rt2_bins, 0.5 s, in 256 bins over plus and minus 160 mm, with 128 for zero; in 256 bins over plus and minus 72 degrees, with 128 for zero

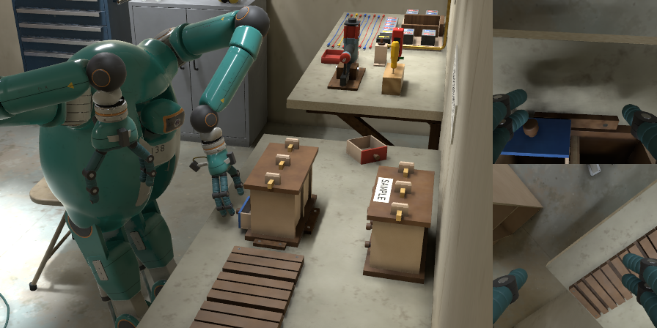R 352 -464 284, 1 0 -100, 42 91 0, 98, tips 0 -58 146, 12 56 147, -12 57 147. L 372 -37 40, 30 4 -95, -17 99 -1, 97, tips 0 58 146, 12 -56 147, -12 -56 147. Base. Camera 1092 -1368 885, -41 80 -44, 90 45 -2

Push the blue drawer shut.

0 128 128 128 128 128 128 56 128 128 128 128 128 128 128 128 128 156 138 128 128 128 128 57 128 128 128 128 128 128 128 128 128 128 128 128
